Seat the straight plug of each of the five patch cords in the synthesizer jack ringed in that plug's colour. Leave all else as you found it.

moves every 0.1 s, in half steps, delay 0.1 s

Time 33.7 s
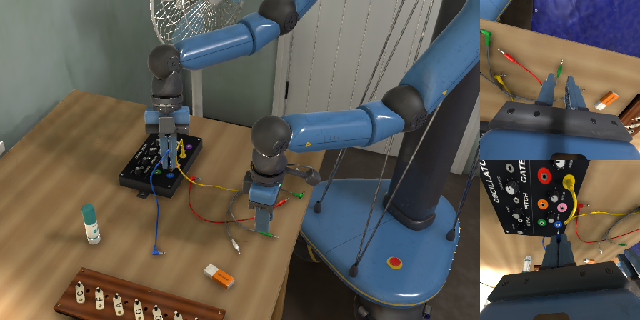C540 R464701478503593463600500508007e524641551 L517709443500600500473500404024e588658480

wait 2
R500504500498500500500 L519508496500506500500
R500510500 L537518491500512500500
R500512500498500500500 L541528491500510500500
R500508500 L533532492500506502500
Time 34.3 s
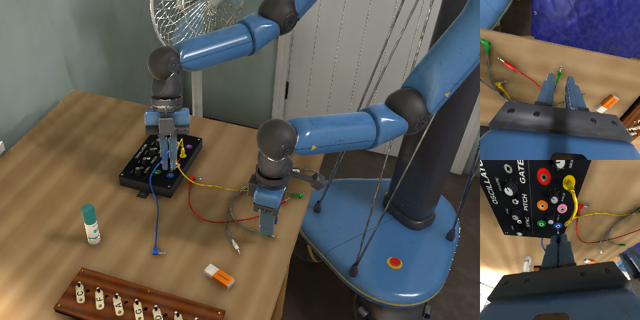C540 R464703478503592462600500508007e524641551 L522712442500600500468500405024e592661480

R500508502 L521530495
R500508502 L508522499500500500476
R498510500 L502510500
R500512500
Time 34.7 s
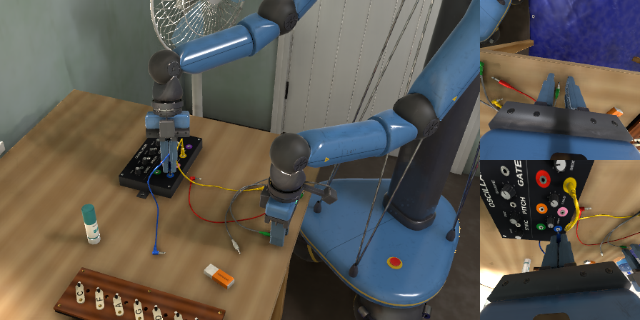C540 R464705478503592462600500508007e524640551 L526718441500600500466500406024e595663481

L500500500
R500508500
hold
hold
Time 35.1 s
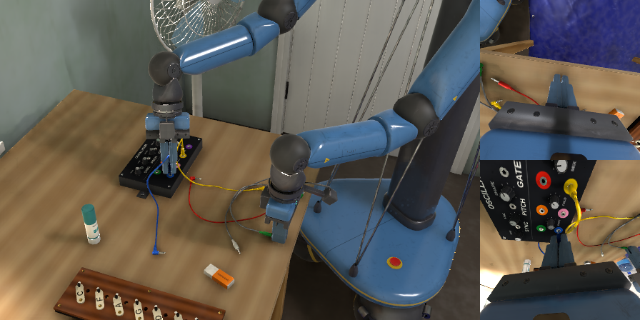C540 R464706478503592461600500508007e523640551 L526718441500600500466500406002e595663481

hold
hold
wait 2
R502510500
R504518502502500498500
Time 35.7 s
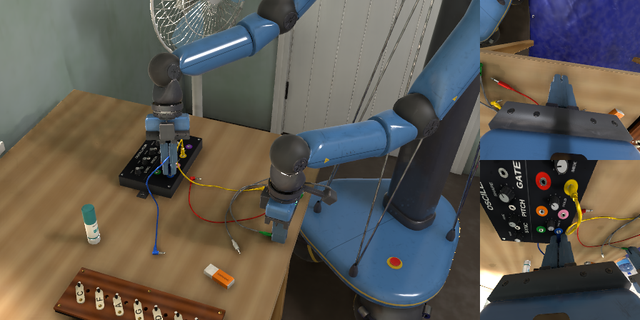C540 R464706478503592461600500508007e523640551 L526718441500600500466500406002e595663481

R503524504
R503530504
R503528504
hold
